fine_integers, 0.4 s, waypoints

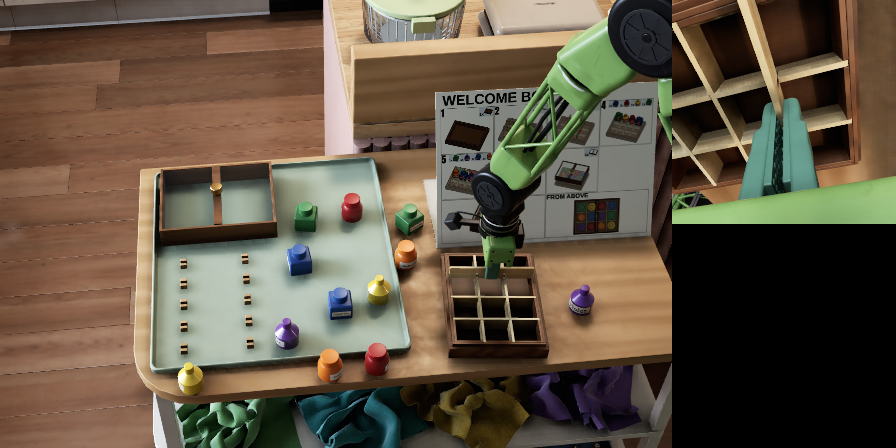R 662 -150 34, 0 0 -100, 47 -88 0, 3. Base. Camera 333 1046 1436, 33 -61 -72, -88 -48 0
66206,-15035,3374,-30459,-7663,36,296,0,0,0

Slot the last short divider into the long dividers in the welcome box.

66216,-15050,2202,-30448,-7617,39,0,10,8,1
